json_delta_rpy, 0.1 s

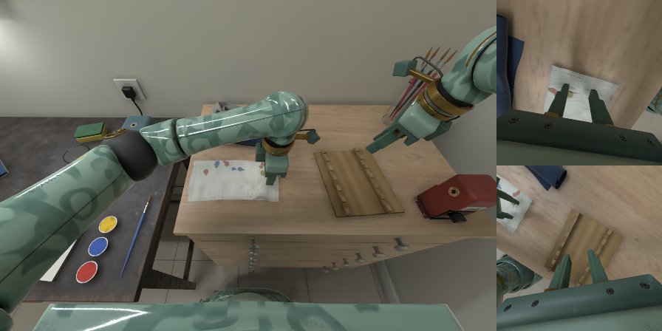R 460 -297 963, 17 19 -97, 71 -71 -1, 30. L 447 -59 848, 1 4 -100, -100 0 -1, 36. Base. Head 0 55. Camera 173 0 1281, 57 0 -82, 0 -100 0

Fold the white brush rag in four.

{"left": {"position": {"x": 0.0, "y": 4.4, "z": 7.5}, "rotation": {"roll": -0.3, "pitch": -0.1, "yaw": 0.0}, "grip": 0.36}}
